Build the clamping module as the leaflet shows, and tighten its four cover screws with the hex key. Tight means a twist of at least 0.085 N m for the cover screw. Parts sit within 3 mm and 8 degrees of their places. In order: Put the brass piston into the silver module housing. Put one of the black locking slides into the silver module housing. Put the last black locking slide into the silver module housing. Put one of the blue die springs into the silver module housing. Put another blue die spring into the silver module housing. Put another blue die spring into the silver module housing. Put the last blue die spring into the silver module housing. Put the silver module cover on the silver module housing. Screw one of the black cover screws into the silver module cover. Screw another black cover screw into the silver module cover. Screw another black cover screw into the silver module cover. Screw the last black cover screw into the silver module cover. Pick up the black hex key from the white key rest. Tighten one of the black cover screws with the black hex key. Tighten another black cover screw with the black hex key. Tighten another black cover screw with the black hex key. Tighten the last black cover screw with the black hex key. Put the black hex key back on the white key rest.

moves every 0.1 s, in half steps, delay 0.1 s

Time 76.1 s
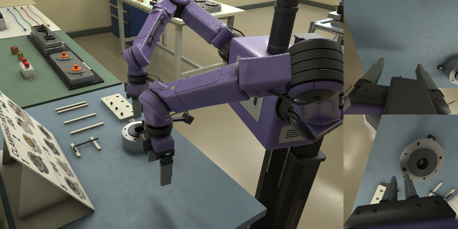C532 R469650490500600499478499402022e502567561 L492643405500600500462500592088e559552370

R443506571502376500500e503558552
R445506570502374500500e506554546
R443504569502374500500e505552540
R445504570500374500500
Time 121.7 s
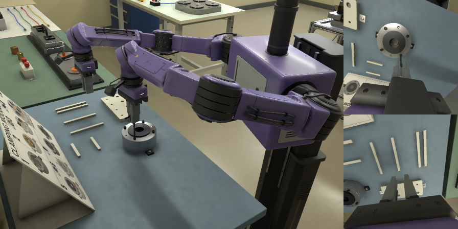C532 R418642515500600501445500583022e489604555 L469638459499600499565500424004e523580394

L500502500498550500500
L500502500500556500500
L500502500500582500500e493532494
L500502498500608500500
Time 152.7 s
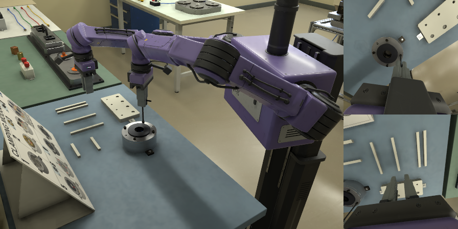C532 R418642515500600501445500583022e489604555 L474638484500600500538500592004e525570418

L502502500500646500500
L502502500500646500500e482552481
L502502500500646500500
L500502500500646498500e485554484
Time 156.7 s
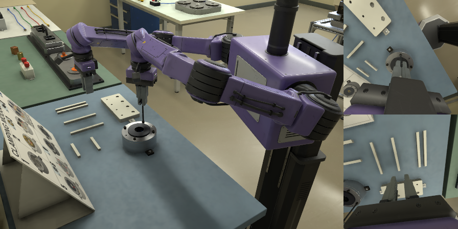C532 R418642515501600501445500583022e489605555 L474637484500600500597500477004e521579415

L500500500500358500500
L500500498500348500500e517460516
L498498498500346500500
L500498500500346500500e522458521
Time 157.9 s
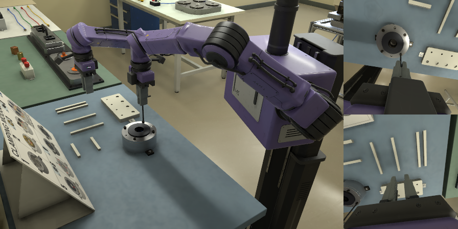C532 R418642515501600501445500583022e489605555 L474637484500600500436500577004e531562425

L500508500
L500512500
L500512502
hold
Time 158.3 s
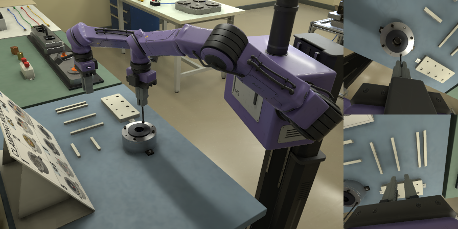C532 R418642515501600501445500583022e489605555 L474638484500600500420500560004e530563425

hold
hold
L500502500500548500500e488516481
L500502500500598500500
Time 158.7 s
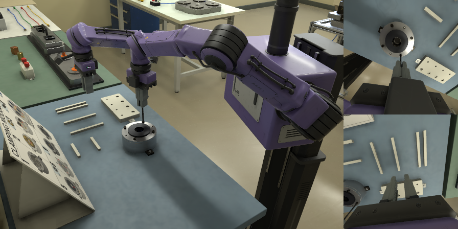C532 R418642515500600501445500583022e489605555 L474638484500600500420500560004e530563425

L500502500500640500500
L500502500500652498500e471546465
L500502500500656498500
L500502500500656498500
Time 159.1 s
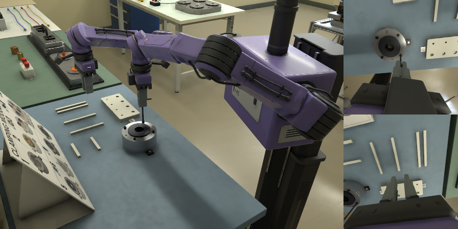C532 R418642515500600501445500583022e489605555 L474638484500600499482501598004e526568421

L500502500500656498500e477550474
L500502500500656500500
L502502500500656500500e478554479
L502502500500656500500
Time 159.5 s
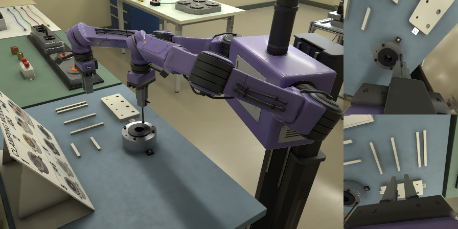C532 R418642515500600501445500583022e489605555 L474638484500600499565501576004e522575416

L502502500500656498500e483556486
L500502500500656498500
L500502500500656498500e488558491
L500502500502656500500
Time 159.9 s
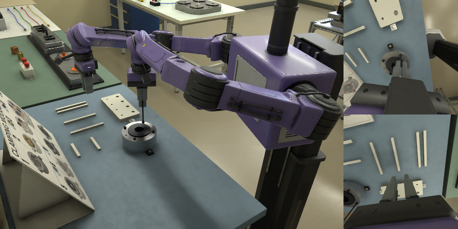C532 R418642515501600501445500583022e489605555 L474638484500600499600500497004e520584414

L500502498502654500500e489558493
L500502498502650500500
L500502500500622500500
L500502500500590500500e498534500
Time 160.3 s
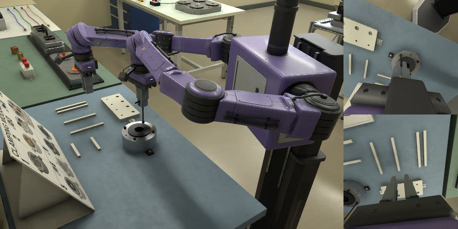C532 R418642515500600501445500583022e489605555 L474638484500600500562500422004e518592413

L500502500500566500500
L500502500502556500500
L500502500502552500500
L500502500500552500500
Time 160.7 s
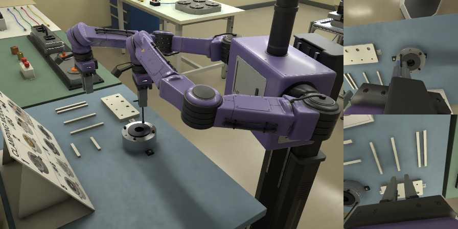C532 R418642515500600501445500583022e489605555 L474638484500600500530500405004e517597413

L500502500500550500500e500524502
L500502500500552500500
L500502500500552500500
L500502500500552500500
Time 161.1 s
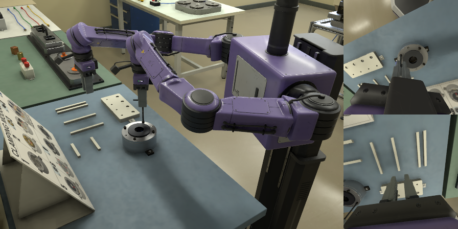C532 R418642515500600501445500583022e489605555 L474638484500600500497500400004e517600414

L500502500500550500500
L500502500500556500500e501524504
L500502500502584500500
L500502500502616500500e501530506
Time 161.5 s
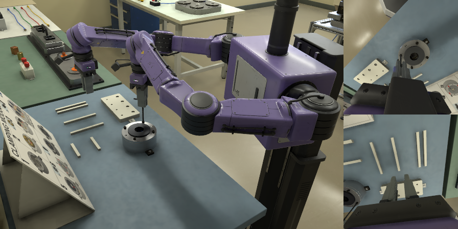C532 R418642515500600501445500583022e489605555 L474638484500600500467500406004e517602414

L500502500502642500500e502518500
L500500500500644500500
L500494500500606500500
L500488500500550500500
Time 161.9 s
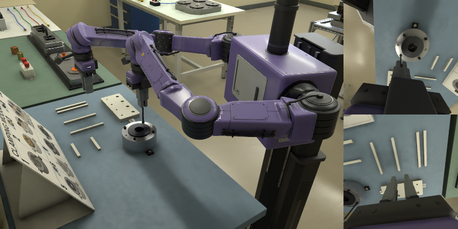C532 R418642515500600501445500583022e489604555 L474638484500600500416500446004e517606415

L500486500500470500500
L502490500500412500500e496464491
L502496500500396500500e498466491
L500498500500414500500
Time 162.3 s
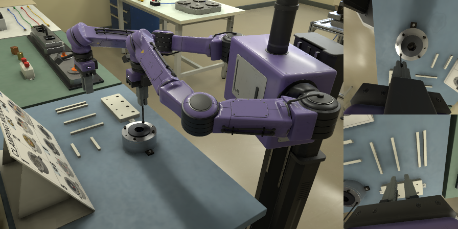C532 R418642515500600501445500583022e489604555 L474637484500600500418500442004e517603415

L500498500500436500500
L500500500500446500500
L502500498500448500500
L500498500500444500500
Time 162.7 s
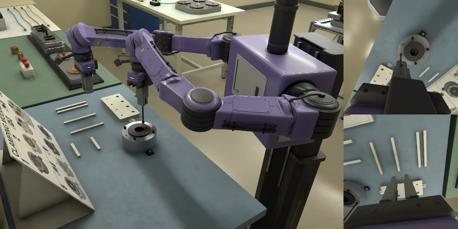C532 R418642515501600501445500583022e489604555 L474637484500600500447500415004e517599414

L500498500500416500500e503474495
L500498500500390500500
L500500500500392500500
L500500500500414500500e505472495
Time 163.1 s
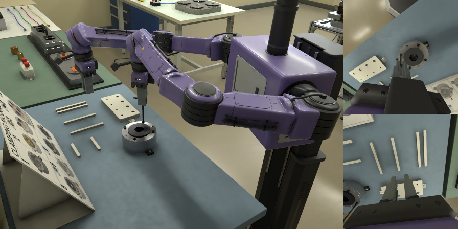C532 R418642515501600501445500583022e489605555 L474637484500600500494500400004e518595413

L502500500500436500500
L502500500500446500500
L500498500500448500500
L500500500500444500500e502486502
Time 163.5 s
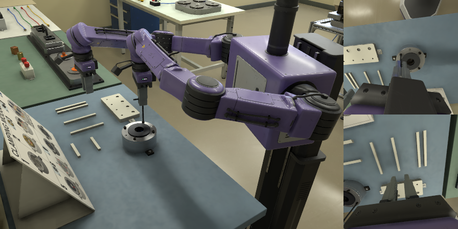C532 R418642515501600501445500583022e489605555 L474637484500600500533500406004e518590413

L500498500500416500500
L500500500500384500500e507466504
L500498500500358500500
L500498500500348500500e515450507
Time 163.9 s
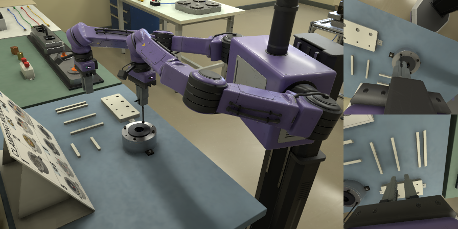C532 R418642515501600501445500583022e489605555 L474637484500600500575500434004e519586413

L500498500500346500500
L500500500500346500500e514460511
L498500500500346500500
L498500500500346500500e515464516
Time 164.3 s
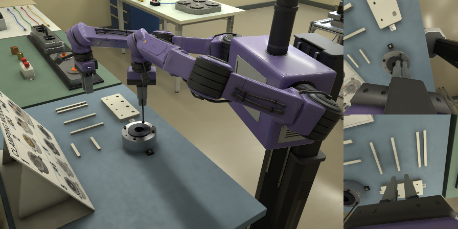C532 R418642515501600501445500583022e489605555 L474637484500600500599500515004e522577415

L498498500500344500500
L500498500500344500500e520460521
L500498498500344500500
L500498498500346500500
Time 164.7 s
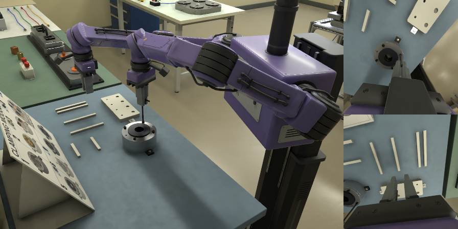C532 R418642515501600501445500583022e489605555 L474637484500600500550500587004e524571418

L500500498500346500500e528460531
L500498498500346500500
L500500500500346500500e521476523
L500498498500354500500e513484513
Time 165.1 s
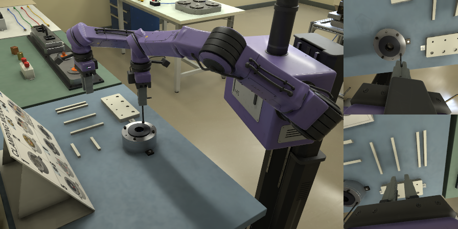C532 R418642515501600501445500583022e489605555 L474637484500600500464500593004e529564423

L500500500500396500500
L498502498
L500508500
L500512500
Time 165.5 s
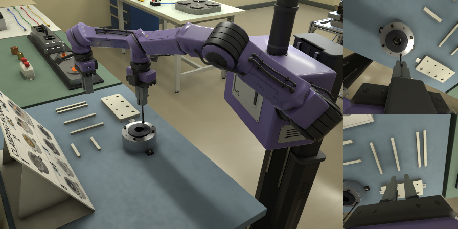C532 R418642515501600501445500583022e489605555 L474637484500600500420500560004e531562426

L502512500
hold
hold
hold
L500502500500550500500e488514483
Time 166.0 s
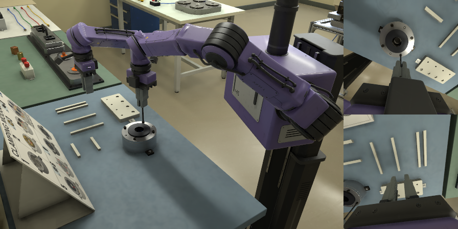C532 R418642515500600501445500583022e489605555 L474638484500600500420500560004e530562426

L500502500500600500500
L500502500500640500500e471538465
L500502500500652500500
L500502500500654498500e473546467
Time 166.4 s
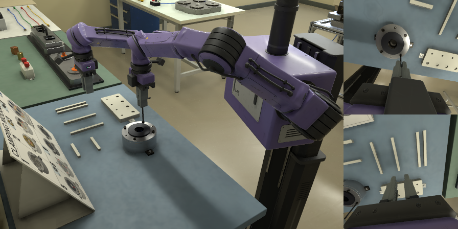C532 R418642515500600501445500583022e489605555 L474638484500600499452500587004e528565423

L500502500500656498500
L500502500500656498500e474552471
L500502500500656500500
L500502500500656500500e479552477
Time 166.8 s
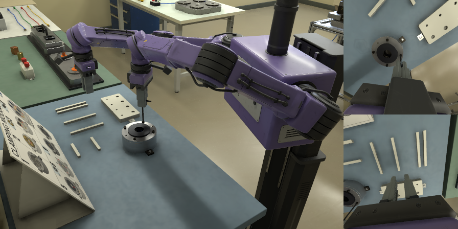C532 R418642515500600501445500583022e489605555 L474639484500600499537501593004e524572418

L500502500500654500500
L500502500500654500500e481554483
L500502500500650498500
L500502500502622498500
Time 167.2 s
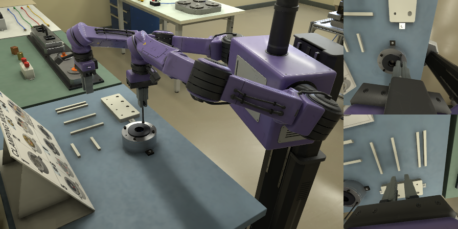C532 R418642515500600501445500583022e489605555 L474639484500600499595501530004e521580415

L500502500502590500500e492532492
L502502500502564500500
L502502500500554500500
L500502500500552500500e497520497
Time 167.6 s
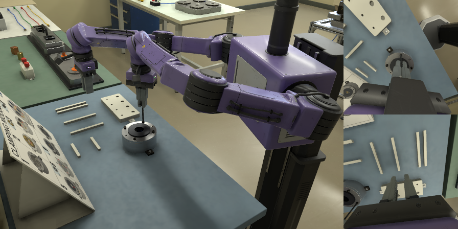C532 R418642515500600501445500583022e489605555 L474639484500600500595500470004e519586413

L500502500500552500500
L500502500500552500500
L500502500500550500500e496522499
L500502500500550500500
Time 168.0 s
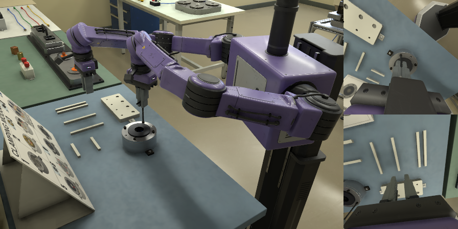C532 R418642515500600501445500583022e489605555 L474639484500600500582500443004e518589413

L500502500500550500500
L500502500500550500500
L500502500500552500500
L500502500500552500500e498522500
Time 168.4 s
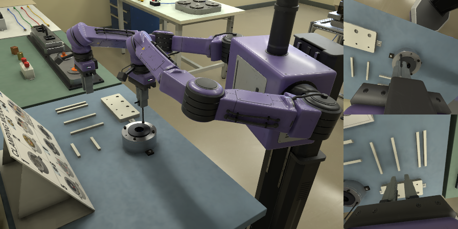C532 R418642515500600501445500583022e489605555 L474639484500600500562500422004e518592413

L500502500502552500500
L500502500502550500500
L500502500502550500500
L500502500500550500500e500520500
